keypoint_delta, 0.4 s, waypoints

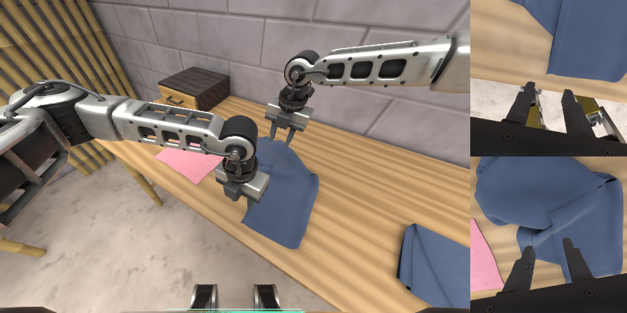R 140 334 369, -2 100 1, 84 3 -54, 39. L 19 384 189, 6 100 -4, 84 -8 -54, 38. Base. Head 0 48. Camera 1305, 0 74 67, 100 0 0

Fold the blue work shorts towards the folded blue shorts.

R396554558494496510494502510 L513571490499500502499499502 B500500500
